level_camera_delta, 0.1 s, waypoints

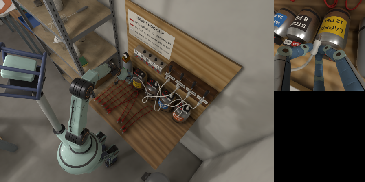R -45 1201 796, 63 77 13, -20 0 98, 6, tips 0 -24 145, 5 1 147, -5 1 147. Base. Camera 1444, 0 87 49, 100 0 0

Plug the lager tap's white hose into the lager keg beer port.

R555459558507493483531t500530483i463480461m537480461 B500500500
